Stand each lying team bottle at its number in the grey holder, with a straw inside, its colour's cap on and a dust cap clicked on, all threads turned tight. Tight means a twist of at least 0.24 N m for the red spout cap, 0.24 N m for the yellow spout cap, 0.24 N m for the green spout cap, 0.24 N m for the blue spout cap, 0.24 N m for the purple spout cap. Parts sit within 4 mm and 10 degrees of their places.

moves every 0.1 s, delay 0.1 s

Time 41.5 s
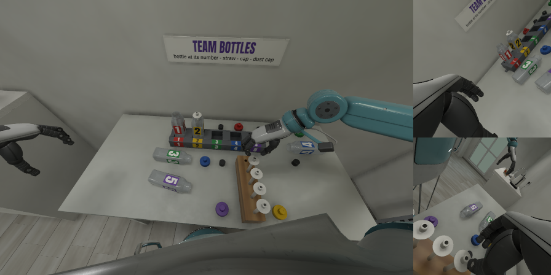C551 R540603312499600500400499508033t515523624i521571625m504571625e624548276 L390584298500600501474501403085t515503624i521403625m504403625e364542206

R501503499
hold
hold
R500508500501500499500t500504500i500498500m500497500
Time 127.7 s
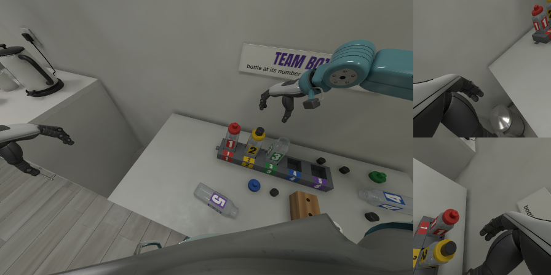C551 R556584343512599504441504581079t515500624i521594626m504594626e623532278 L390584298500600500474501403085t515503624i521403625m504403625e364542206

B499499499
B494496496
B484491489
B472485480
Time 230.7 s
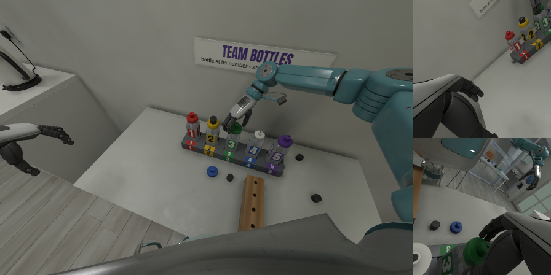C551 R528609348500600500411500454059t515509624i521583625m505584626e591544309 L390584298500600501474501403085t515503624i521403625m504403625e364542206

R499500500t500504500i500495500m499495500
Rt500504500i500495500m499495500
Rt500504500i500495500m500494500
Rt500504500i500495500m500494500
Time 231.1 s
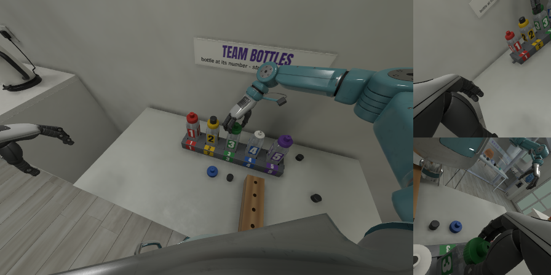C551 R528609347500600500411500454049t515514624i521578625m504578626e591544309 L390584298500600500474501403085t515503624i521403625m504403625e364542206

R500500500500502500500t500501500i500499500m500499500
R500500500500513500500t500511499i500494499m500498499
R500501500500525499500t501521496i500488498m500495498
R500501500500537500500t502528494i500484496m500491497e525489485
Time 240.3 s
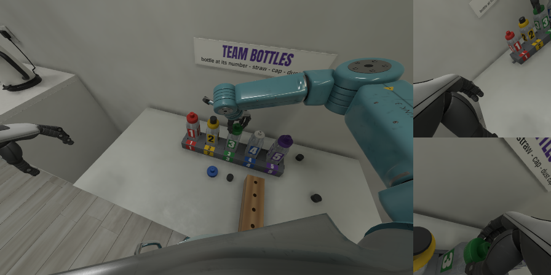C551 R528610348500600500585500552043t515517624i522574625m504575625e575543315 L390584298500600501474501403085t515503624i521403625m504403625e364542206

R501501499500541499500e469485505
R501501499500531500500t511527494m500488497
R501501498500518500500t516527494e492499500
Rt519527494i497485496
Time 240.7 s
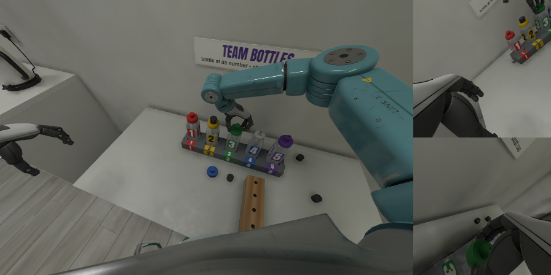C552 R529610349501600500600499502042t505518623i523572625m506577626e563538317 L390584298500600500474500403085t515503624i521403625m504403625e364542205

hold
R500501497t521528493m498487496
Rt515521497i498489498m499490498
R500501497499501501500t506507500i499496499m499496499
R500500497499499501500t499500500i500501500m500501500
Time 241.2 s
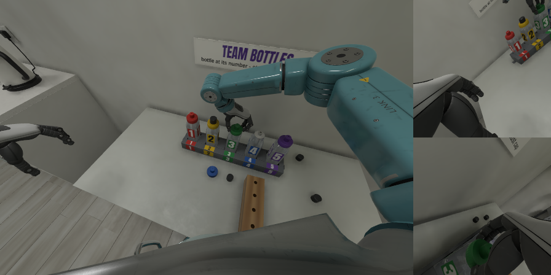C552 R528610349501600501600499501042t506517623i524572625m506577626e562538317 L390585298500600500474500403085t515503624i521403625m504403625e364542205

Rt499499500m500501500
R500501498500499500500t500499500i499502500m500502500
R500501500500488500500t501498500i500502500m500502500
R500500501500475501500t503494500i499507500m500505500
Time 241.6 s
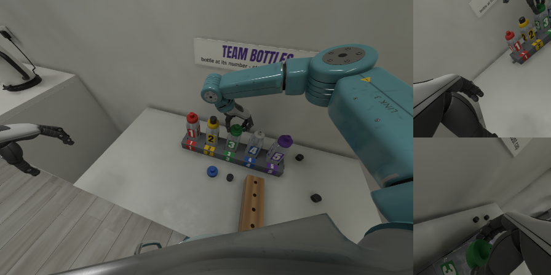C551 R528610348501600500600499503046t504515623i524574625m506579626e562538317 L390584298500600501474501403085t515503624i521403625m504403625e364542206

R500499500500463501500t507489500i499514500m499510500
R500499500500455500500t507487501i498516500m499514500e525483495
R500499500500451500500t506491501m498509500
R499498500500450500500t504496500m499503499
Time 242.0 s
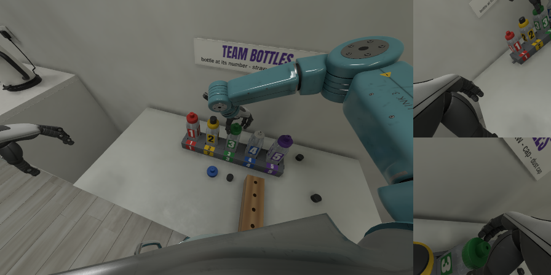C551 R528610348501600500581499559072t511503624i522589625m505592626e573532315 L390584298500600501474501403085t515503624i521403625m504403625e364542206

R499498500500450500500t503499500e536490488
R500499500500451500500t502500500
R500499499499454500500
R500496499499461500500i499500500e535503483
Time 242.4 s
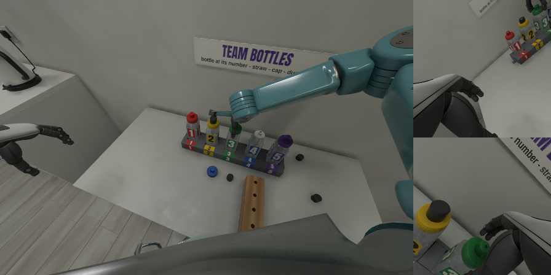C551 R528609348501600500520499598076t515501624i522592625m504592625e589529309 L390584298500600501474501403085t515503624i521403625m504403625e364542206

R499483499500476501500e524497486
R498471498500491501500e514487490
R494466494500495500500e505483493
R489472488500493500500e502484495
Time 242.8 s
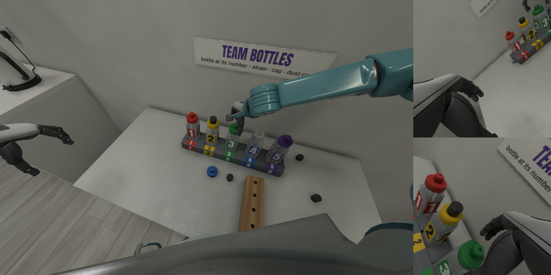C551 R527602348501600500489500599076t515501624i521592625m504592625e596526305 L390585298500600501474501403085t515503624i521403625m504403625e364541206

R483486480500489500500
R478500474499486500500
R475511471499483500500
R474519470500482500500
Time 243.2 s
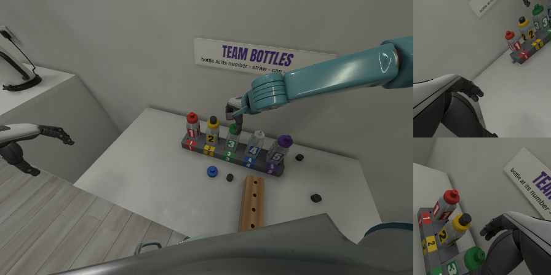C551 R519597338501600500471500596076t515501624i521592625m504592625e594524305 L390585298500600500474501403085t515503624i521403625m504403625e364542206

R476525472500482500500
R479529474499481500500e488515509
R482533476499481500500e488517509 Le500501500
R485536479500481500500e489521508
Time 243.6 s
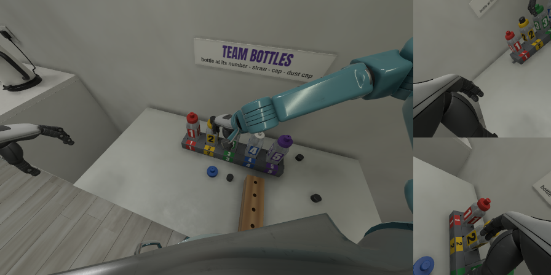C551 R510608326501600500446501584076t515501624i521592625m504592625e589531310 L390585298500600501474501403085t515503624i521403625m504403625e364542206

R488540484500482501500e493526506
R491541488500482501500e494526504
R495545491500483500500e493527503
R496546494500484500500e497533500
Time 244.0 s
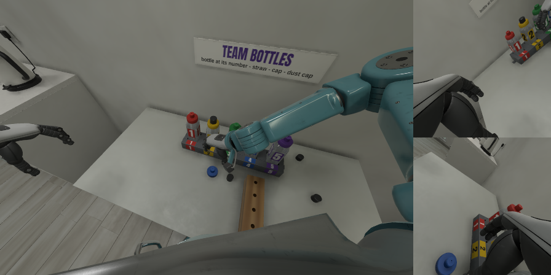C551 R505625319501600500425501566076t515501624i521592625m504592625e585541312 L390584298500600501474501403085t515503624i521403625m504403625e364541206

R498541497499490501500e500535497
R500532499500496501500
R500517501
R500505500500500500500
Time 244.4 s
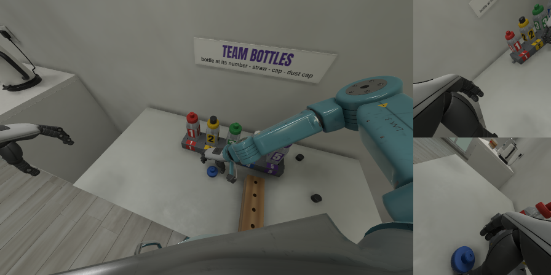C551 R504641318501600500417500556076t515501624i521592625m504592625e585553311 L390584298500600500474501403085t515503624i521403625m504403625e364541206

R500500500
hold
R500502500t500503500i500496500m500497500
R500514500t500506500i500494500m500495500
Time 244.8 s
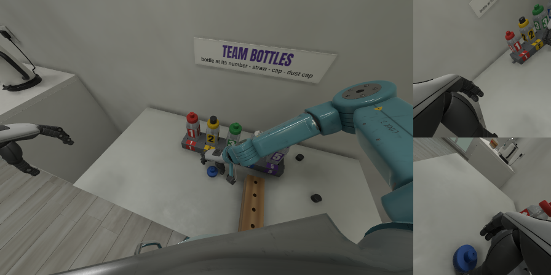C551 R504642318501600500417501556076t515501624i521592625m504592625e585553311 L390584298500600501474501403085t515503624i521403625m504403625e364541206

R499526501500500501500i500494500m500495500
R499528500t500505500i500494500m500495500
R499521500t500505500i500495500m500495500
R500512500t500505500i500495500m500495500
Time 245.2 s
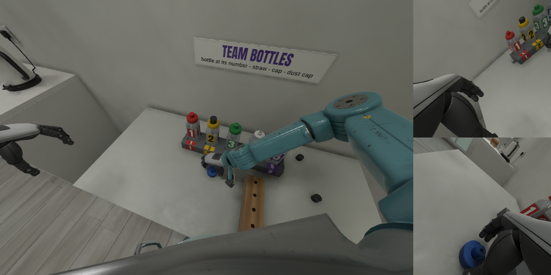C551 R504651318500600500417500556063t515507624i521584625m505586625e583561309 L390584298500600500474501403085t515503624i521403625m504403625e364541206

Rt500505500i500495500m500495500
Rt500505500i500495500m500495500
Rt500504500i500495500m500495500
Rt500504500i500495500m500495500
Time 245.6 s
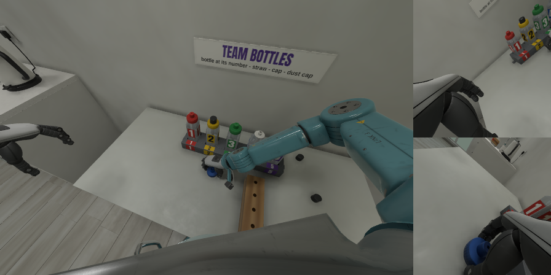C551 R504653318500600500417500556050t515513624i521578625m505580625e583562309 L390584298500600501474501403085t515503624i521403625m504403625e364541206

Rt500504500i500495500m500495500
Rt500499500i500501500m500496500
Rt500504500i500498500m499500500
Rt501515498i500491498m500497499
Rt502526495i500485497m500494498
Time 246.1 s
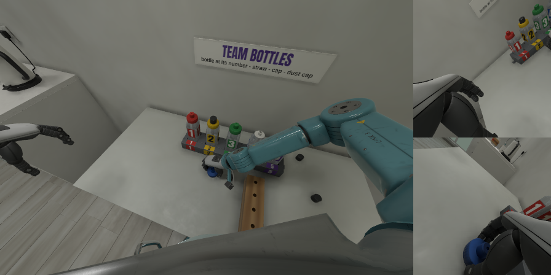C551 R504653318500600500417500556047t515514624i521576625m504576625e583562309 L390584298500600501474501403085t515503624i521403625m504403625e364542206

R500498500t502527494i500483496m500492498
R500491500t502527494i499482496m500490498
R500481500500500499500
R500469501500500497500e499471508
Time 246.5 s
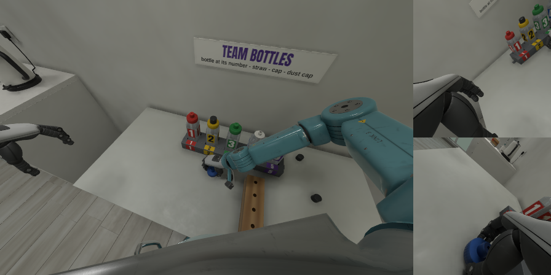C551 R504651318500600500417500556043t515516624i521574625m504575625e584559310 L390584298500600500474501403085t515503624i521403625m504403625e364542206

R501462501500500496500e497463509
R501474500
hold
hold
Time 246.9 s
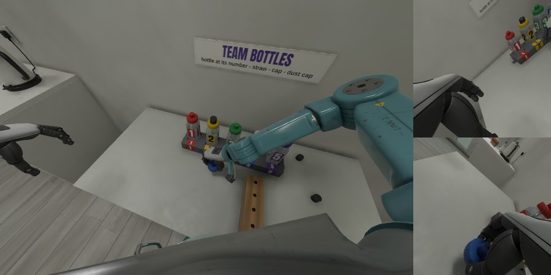C551 R504639319504600500417503556043t515516624i521574625m504575625e584550312 L390584298500600501474501403085t515503624i521403625m504403625e364542206

R500500500
R500496500500500498500
R503478502500500494500e497480503
R506459504500499490500e498463503
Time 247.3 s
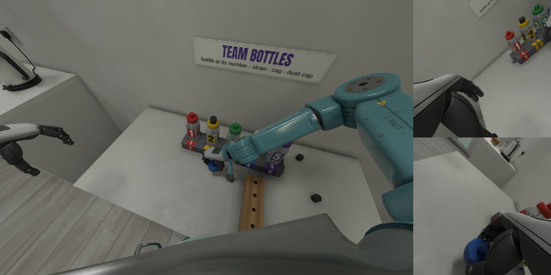C551 R505637319506600500417505556043t515516624i521574625m504575625e583546312 L390584298500600500474501403085t515503624i521403625m504403625e364541206

R512451506501496490500e503454499
R517452507501494491500e513459493
R524455510500493494500e526468485
R529458512500491497500e536476479
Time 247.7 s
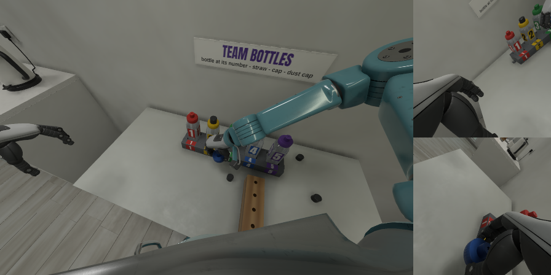C551 R511617322519598502416515551043t515516624i521574625m504575625e589529309 L390584298500600501474501403085t515503624i521403625m504403625e364541206

R534463515500488500500e544487472 Le500500500
R538468516499486503500e545496467
R541474517498485505500e543503465
R541481517497484507500
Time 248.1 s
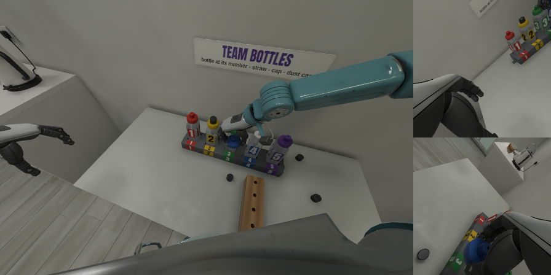C551 R524603327518598505409515538043t515516624i521574625m504575625e603526300 L390585298500600501474501403085t515503624i521403625m504403625e364542206

R539489517496484508500
R537495517496484508500
R536499516497487507500
R534502514498491505500
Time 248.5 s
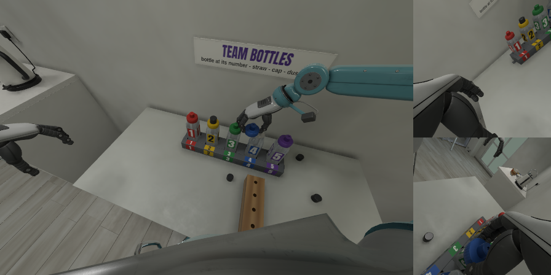C551 R541597335505600502401505516043t515516624i521574625m504575625e616531288 L390584298500600501474501403085t515503624i521403625m504403625e364542206

R525507510499495503500
R513510506
R505507502
R501502500500500499500
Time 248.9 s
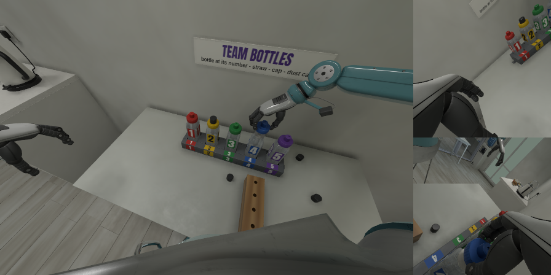C551 R551600339499600500400499507043t515516624i521574625m504575625e618536286 L390584298500600501474501403085t515503624i521403625m504403625e364542206

hold
hold
R498502499
R498503499
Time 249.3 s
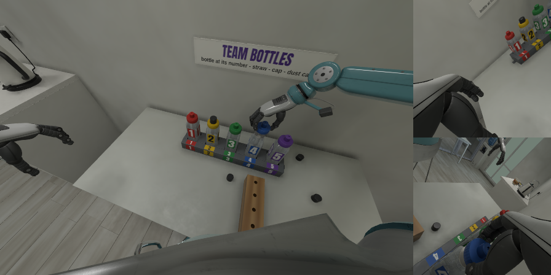C551 R552600339500600500400500507043t515516624i521574625m504575625e618535286 L390584298500600501474501403085t515503624i521403625m504403625e364542206

R498507499501500500500e500498500
R499511499
R500514500
R501515500
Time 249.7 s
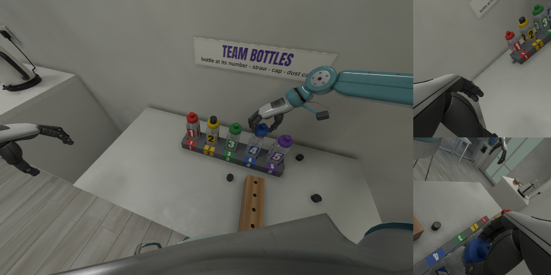C551 R551604339500600501400500507043t515516624i521574625m504575625e618536287 L390584298500600501474501403085t515503624i521403625m504403625e364542206

R500513500
R500511500500502500500
R500506501500511500500
R500503501500522500500
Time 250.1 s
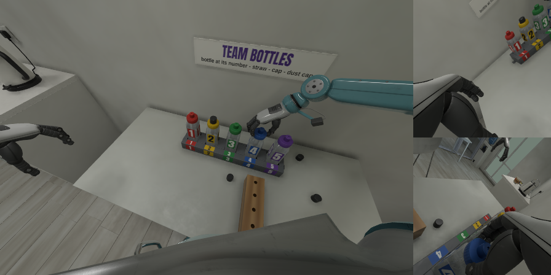C551 R551609339500600501400500508043t515516624i521574625m504575625e617537287 L390584298500600500474501403085t515503624i521403625m504403625e364542206

R500502500500529500500
R500501500500532500500
R500501500500532500500
R499501500499530500500
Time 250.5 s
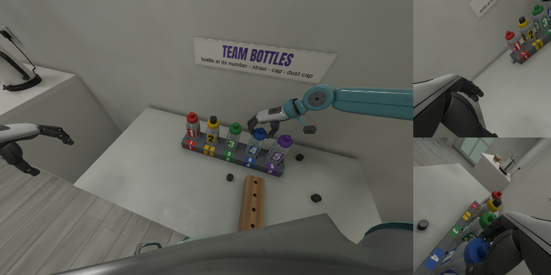C551 R551609339501600501414500550043t514516624i521574625m504575625e621536281 L390584298500600501474501403085t515503624i521403625m504403625e364542206

R499501500499530500500
R500502500500532500500
R500502500500536500500
R500502501500541500500
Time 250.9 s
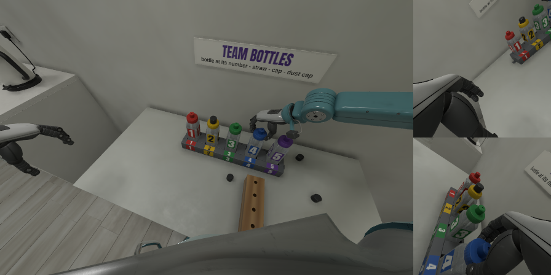C551 R551609339501600500439501580043t514516624i521574625m504575625e621537281 L390584298500600500474501403085t515503624i521403625m504403625e364542206

R500502501500547500500
R500502501500552500500
R501502501500554499500e468500539
R501502501499555499500
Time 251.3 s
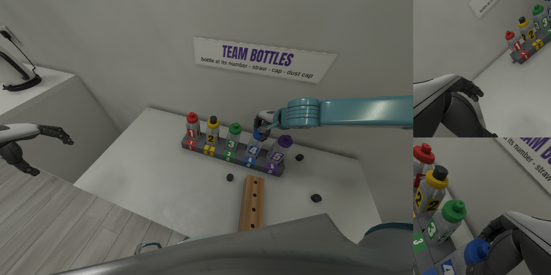C551 R551609340500600500502500600043t513516624i521574625m504575625e615539289 L390584298500600501474501403085t515503624i521403625m504403625e364542206

R501502500499555499500e457500538
R501502499499554499500
R501502499499554499500e463506525
R501502499499553500500e466505520
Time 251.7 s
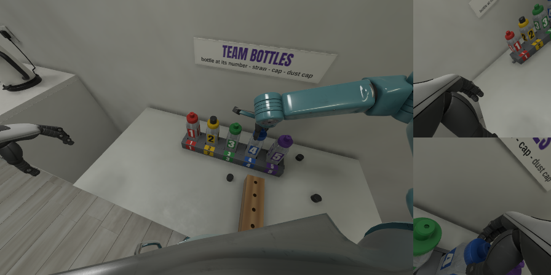C551 R551609341500600500580500560043t514516624i521574625m504575625e595540307 L390584298500600500474500403085t515503624i521403625m504403625e364541206

R501502498499547500500t504527494m501490497e472499515
R500502498499537499500e477492511
R500502499499522500500
hold
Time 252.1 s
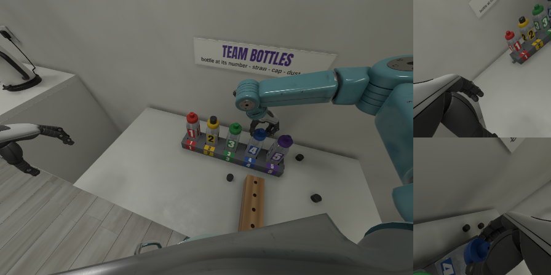C551 R552610341501600500600499503043t514516624i521574625m504575625e586538311 L390585298500600501474501403085t515503624i521403625m504403625e364542206

hold
R499502499499499500500t503521496i499487498m500493498
R499501498499497500500t501507499i500496499m500498499
Rt500499500i500501500m500501500
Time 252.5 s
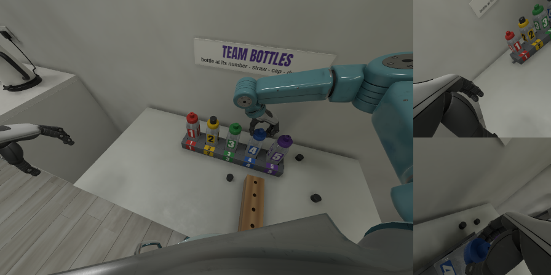C551 R552610341500600500600500500043t515516624i521574625m504575625e586539311 L390585298500600501474501403085t515503624i521403625m504403625e364542206

R500501499500497500500t499499500i500501500m500501500
R500501499500487500500t499498500i500501500m500502500e505495498
R499500499500474501500t500498500i500502500m500502500
R500500499500462501500t500495500i500506500m500505500
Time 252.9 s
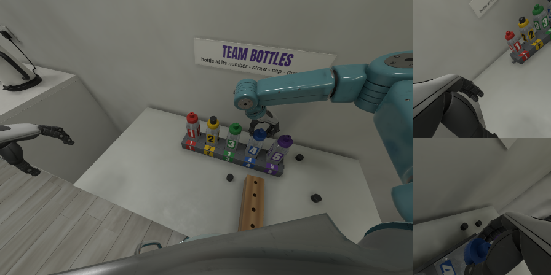C551 R552609340501600500599499516049t515513624i521576625m504577625e589536310 L390584298500600500474501403085t515503624i521403625m504403625e364542206

R500499500500454500500t500493500i500510500m500508500e525490486
R500499500500450500500t500495500i500508500
R499500499500449500500t500498500i500504500e534494476
R499500499500449500500
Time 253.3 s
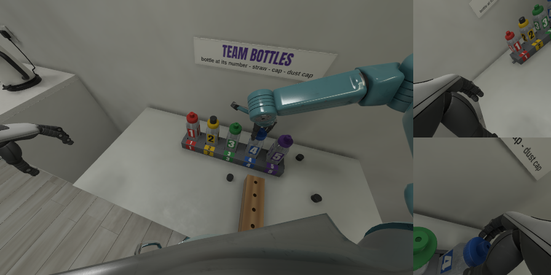C551 R551609340500600500566500575063t515507624i521586625m504585625e602533302 L390584298500600501474501403085t515503624i521403625m504403625e364541206

R499500499500449501500
R500500500500449501500e540509460
R500500500500449501500e535512460
R501500500500453500500
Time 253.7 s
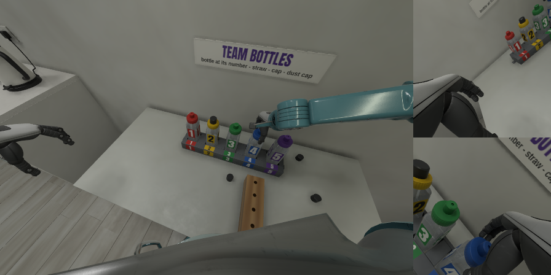C551 R551610340500600499496501600063t515507624i521586625m504586625e617536287 L390584298500600500474501403085t515503624i521403625m504403625e364542206

R501500500500458500500
R501499501500463501500e508505486
R501499501500467501500
R501500500500471501500
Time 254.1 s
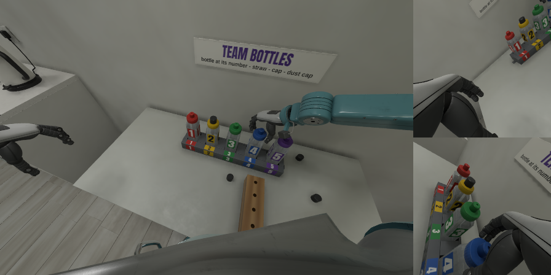C551 R551610339501600499445501583063t515507624i521586625m504586625e621537281 L390584298500600501474501403085t515503624i521403625m504403625e364542206

R500500500501473500500
R500500500501473500500
R500500500500472500500
R500500500500468500500
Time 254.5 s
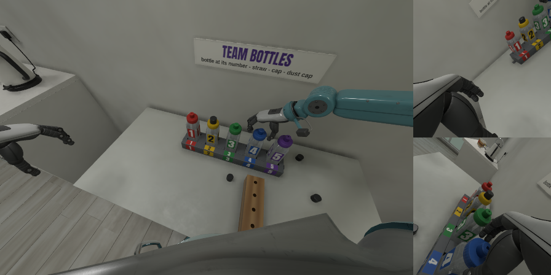C551 R551610339500600500416500554063t515507624i521586625m504586625e621538281 L390585298500600501474501403085t515503624i521403625m504403625e364542206

R500500500500463500500
R500500500500457500500e482504525
R500500499500453500500
R499500500500456500500
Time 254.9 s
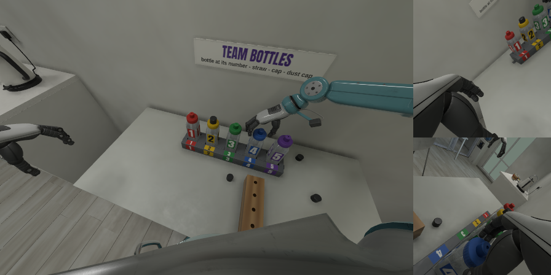C551 R551609339501600500400501494063t515507624i521586625m504586625e614539292 L390584298500600500474501403085t515503624i521403625m504403625e364542206

R499500500500464501500e478501522
R500500499500480500500
R501500500500493500500
hold
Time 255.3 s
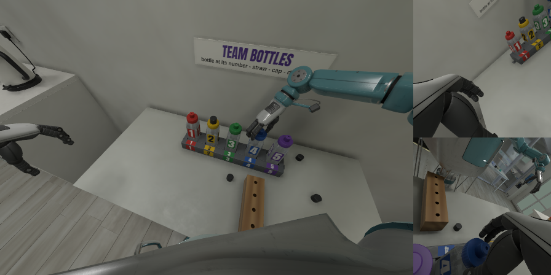C551 R551609339500600500412500453063t515507624i521586625m504586625e607540298 L390584298500600501474501403085t515503624i521403625m504403625e364542206

R500500500
Rt500503500i500497500m500497500
R500500500501501499500t500506500i500495500m500495500
R501501500501502499500i500495500
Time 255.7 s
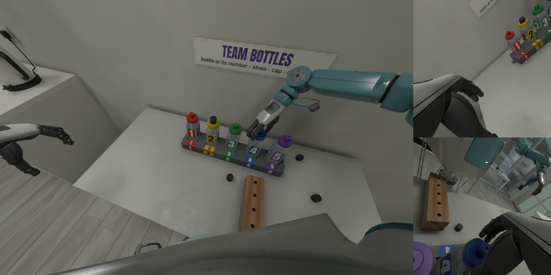C551 R551609339500600499412499453062t515508624i521585625m504585625e607540298 L390584298500600500474501403085t515503624i521403625m504403625e364542206

Rt500505500i500495500m500495500
R501500500t500504500i500495500m500496500
Rt500504500i500495500m500495500
Rt500504500i500495500m500496500
